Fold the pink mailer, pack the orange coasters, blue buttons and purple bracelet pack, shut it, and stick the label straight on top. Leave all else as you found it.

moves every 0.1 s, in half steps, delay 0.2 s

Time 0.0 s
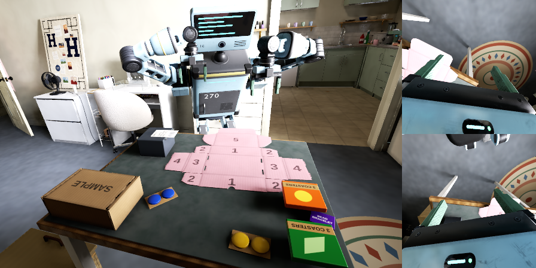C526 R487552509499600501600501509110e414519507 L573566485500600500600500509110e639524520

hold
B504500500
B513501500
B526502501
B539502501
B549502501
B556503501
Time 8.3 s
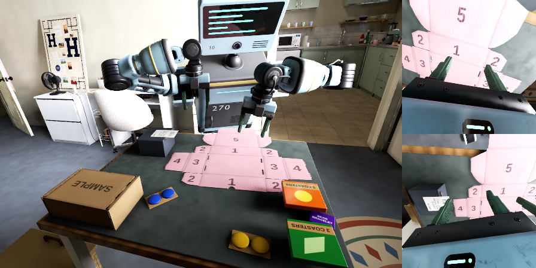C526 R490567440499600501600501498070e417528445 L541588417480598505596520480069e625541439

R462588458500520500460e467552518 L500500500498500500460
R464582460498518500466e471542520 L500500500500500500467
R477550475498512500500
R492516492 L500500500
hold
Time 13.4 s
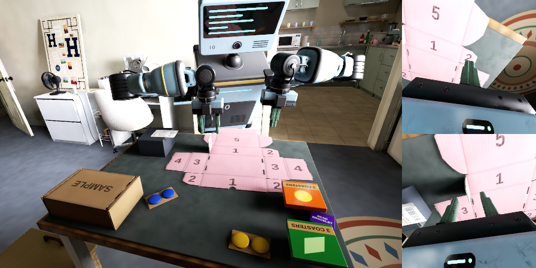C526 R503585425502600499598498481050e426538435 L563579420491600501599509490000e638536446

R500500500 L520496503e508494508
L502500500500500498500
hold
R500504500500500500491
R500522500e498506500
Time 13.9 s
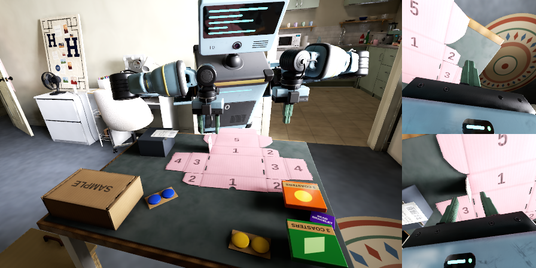C526 R503585425500600500598500481050e427537435 L576577422500600500600500497000e646534452

R500540498500500500489e496516498
R500548498e498522496
R500550498500500500491e498522496
R500550498e496522498
R500546498
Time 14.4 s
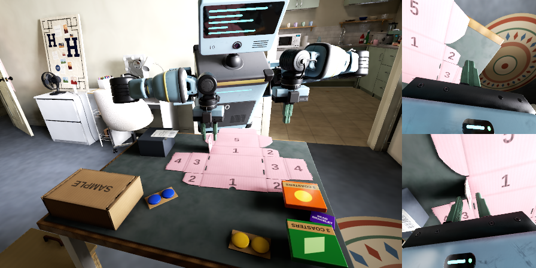C526 R503594425500600500598500481024e427540434 L576577422500600500600500497000e646533452

R498530500
hold
R500500500
R502500500500500500478
hold
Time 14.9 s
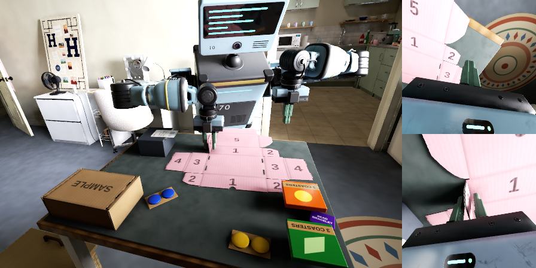C526 R502602424500600500598500481022e426545433 L576577422500600500600500497000e646534452

hold
hold
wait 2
R500498500 L500506500
R500494500 L498530498
R498490500500494500500 L498556496
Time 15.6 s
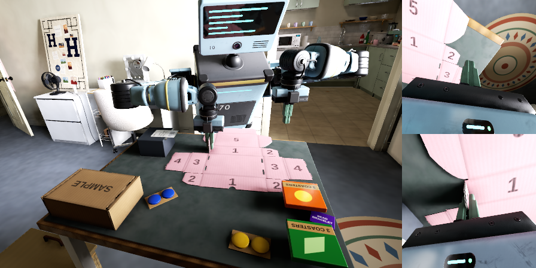C526 R503602424500600500598500481002e427545433 L576577422500600500600500497000e646534452

R498492500500482500500 L496566496502500498500
R498498500500472500500 L496562498
R498506500500478500500 L498540498
R498510500
R498506502500498500500 L500500500
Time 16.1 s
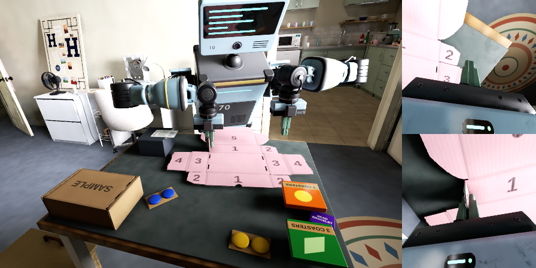C526 R502600424500600500600500493002e426545434 L575591422501600501600499497000e645541450

hold
R500500500
hold
L500504500
L496524500
L492546500498502500500
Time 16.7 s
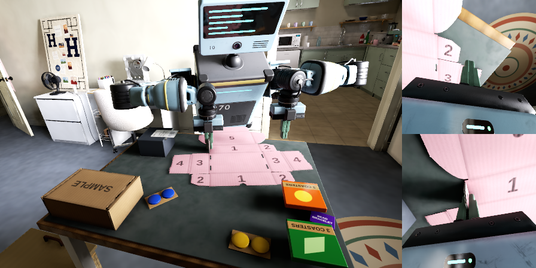C526 R502602424500600500600500497002e426546434 L575592422501600501600500497000e645541450

L490556499498502502500e496524494
L490552499e494520494
L486532501
L482510501
L480506501
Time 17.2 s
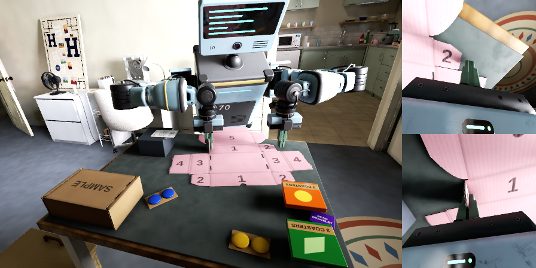C526 R502602424500600500600500497002e426546434 L573603422500600500600500496000e645546449

L478504501
L480496501
L484488501
L486478501
L486476501
